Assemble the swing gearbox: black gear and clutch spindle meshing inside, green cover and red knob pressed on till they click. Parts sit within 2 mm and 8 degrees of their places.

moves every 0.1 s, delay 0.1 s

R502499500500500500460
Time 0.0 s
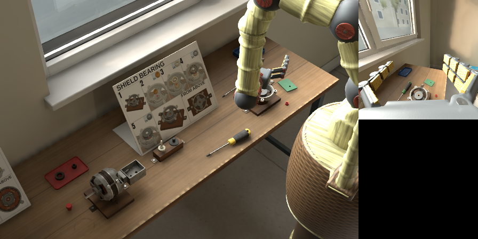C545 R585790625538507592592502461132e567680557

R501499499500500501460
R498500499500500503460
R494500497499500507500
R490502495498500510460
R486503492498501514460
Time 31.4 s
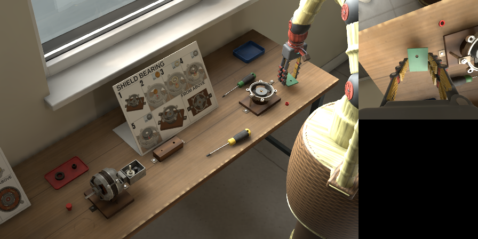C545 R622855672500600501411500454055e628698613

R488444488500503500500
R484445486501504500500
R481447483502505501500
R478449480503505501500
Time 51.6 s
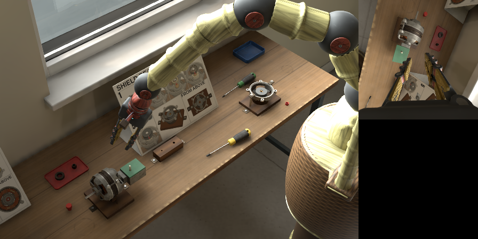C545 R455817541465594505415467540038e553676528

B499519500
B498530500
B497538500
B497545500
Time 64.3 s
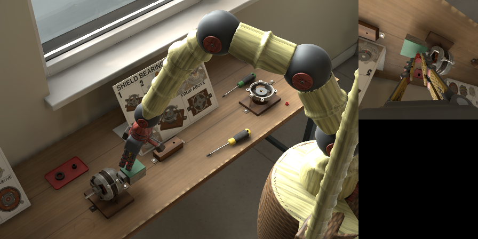C545 R458836534471595512463500407018e528679506

hold
hold
hold
R502498500
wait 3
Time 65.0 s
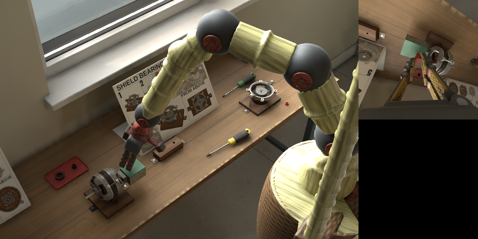C545 R459836534471595512463500407018e529678506

R501498500500500500500
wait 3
R502498500500500500512
hold
hold
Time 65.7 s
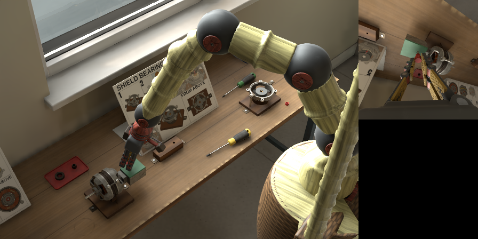C545 R459836534471595512463500407018e529678506

hold
hold
hold
R501496500
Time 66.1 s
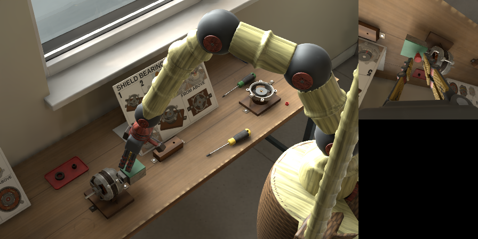C545 R459836534471595512463500407030e529678506

R501489500
R502480500500500500540
R503476499
R507476498
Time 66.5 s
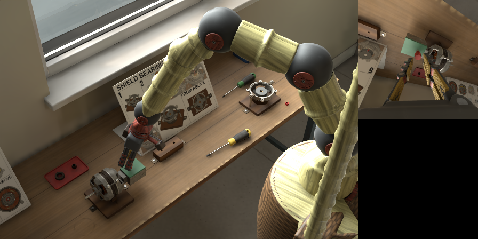C545 R459832534471595512463500407030e530675505

R513473495
R521469492
R530470488
R535475487
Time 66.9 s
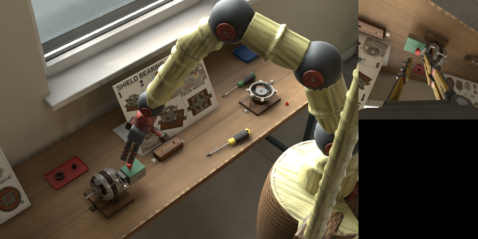C545 R463821532471595512463500407037e537666502

R533482487
R528489489
R521494492
R514496495
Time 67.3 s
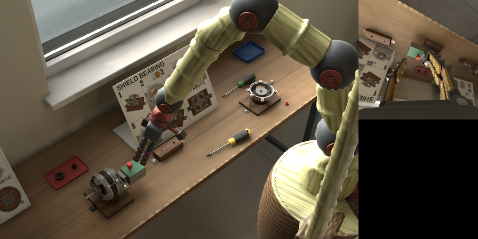C545 R476813526471595512463500407070e547657498

R508497498
hold
hold
hold
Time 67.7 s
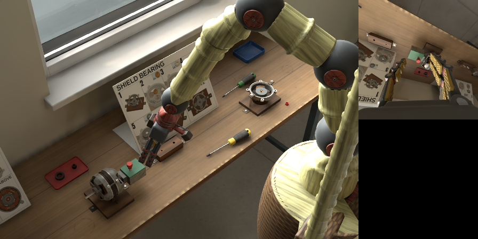C545 R480813525471595512463500407070e549655497

hold
hold
hold
hold
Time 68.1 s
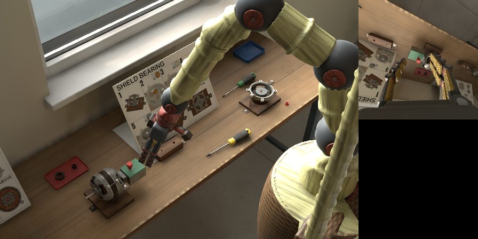C545 R480813525472595512463500407070e549655497

hold
hold
hold
hold
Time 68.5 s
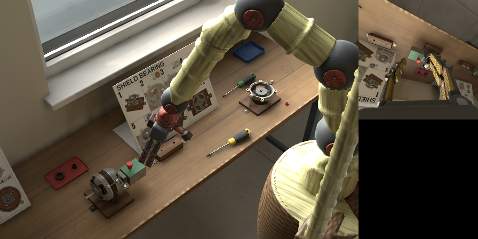C545 R480813525472595512463500407070e549655497

done
